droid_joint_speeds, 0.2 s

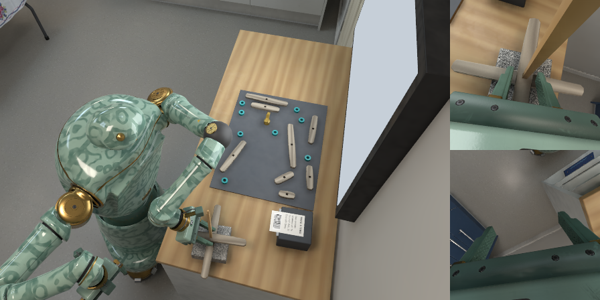R joints 83 96 -39 140 160 -131 101, 338 -367 121, 0 0 -100, 9 100 0, 110. L joints 129 -11 -103 98 -146 120 86, 512 -71 83, 63 24 -74, 34 -94 -1, 40. Torso joints 146. Base. Camera 770 -401 1239, -28 47 -84, 87 49 -1

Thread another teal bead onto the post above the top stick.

[0.00, 0.00, 0.00, 0.00, 0.00, 0.00, 0.00, 0.00, 0.22, -0.10, 0.18, 0.14, 0.14, 0.22, 0.04, 0.64, 0.000, 0.000, 0.000, 0.00]
